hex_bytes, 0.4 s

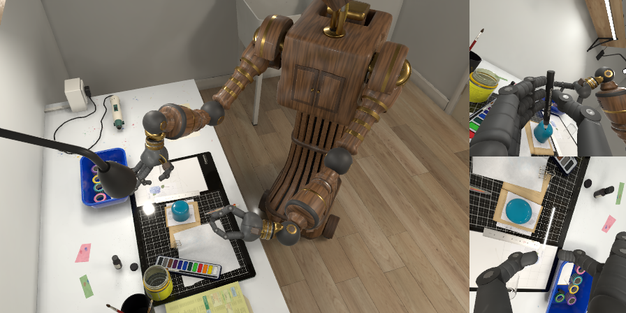R -273 1028 849, -10 96 -26, -77 -24 -59, 28, tips 0 -24 129, 23 102 129, 0 22 131, -23 103 129. L -56 984 662, -98 -20 7, 18 -58 80, 6, tips 0 14 144, 23 -9 146, 0 -9 146, -23 -9 146. Camera 1186, 0 73 69, 100 0 0

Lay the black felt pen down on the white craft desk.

C8D69677788691BA7DC678008008008008008008008008008008008007FF8107EB802801800FFF80080581E8008008008008147FD8008147FD
